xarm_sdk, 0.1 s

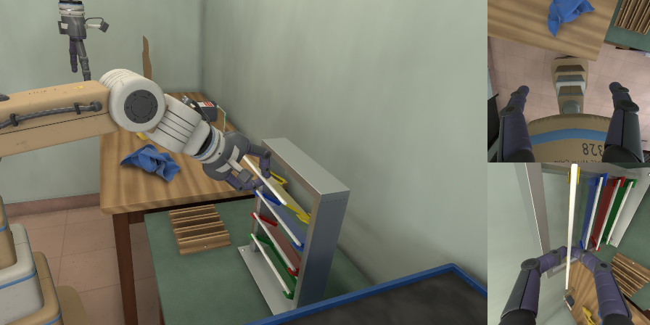R 528 -599 267, 81 0 -59, -58 15 -80, 0, tips 0 -8 145, 0 7 146. L 347 0 354, 0 0 -100, 0 -100 0, 126, tips 0 75 146, 0 -74 147. Base. Camera 142 -1013 574, 56 70 -44, 80 -60 8
right.set_servo_cartesian([527.9, -598.8, 266.9, -126.4, 6.9, -95.0])
right.set_gripper_position(0)
right.move_thumb(0.0, -7.7, 144.8)
right.move_index(0.0, 6.9, 146.0)
left.set_servo_cartesian([347.2, 0.3, 354.1, -179.9, 0.1, 0.0])
left.set_gripper_position(850)
left.move_thumb(0.0, 74.6, 146.0)
left.move_index(0.0, -74.1, 146.5)
base.move(0.0, 0.0, 0.0)

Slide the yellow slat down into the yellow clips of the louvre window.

right.set_servo_cartesian([537.4, -601.6, 259.5, -126.3, 6.9, -95.1])
right.move_thumb(0.0, 18.9, 127.8)
right.move_index(0.0, -33.1, 116.2)
left.set_servo_cartesian([346.1, 0.9, 354.5, -179.8, 0.1, 0.0])
